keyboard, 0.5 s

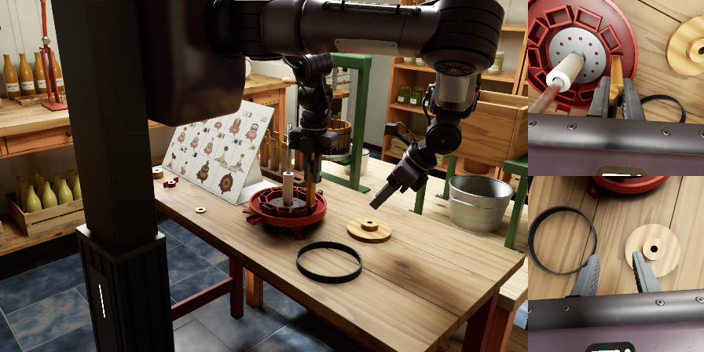R 267 433 929, -49 83 26, 48 0 88, 39. L 125 430 1055, 1 100 0, 87 -1 -50, 14. Base. Camera 564, 0 38 93, 100 -1 0

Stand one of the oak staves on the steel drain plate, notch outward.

L> f14 s1 z12
